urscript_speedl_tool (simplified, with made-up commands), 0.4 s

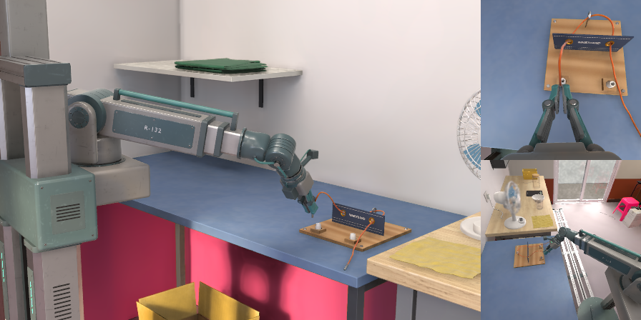R 195 535 1786, 40 79 47, 76 0 -65, 5. Base. Camera 622, 0 22 98, 100 0 0

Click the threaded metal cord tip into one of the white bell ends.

speedl(in_tool([-0.003, 0.002, 0.057, -0.12, 0.33, 0.11]), a=5)
rq_move(255)
set_base([0.000, 0.000, 0.000])
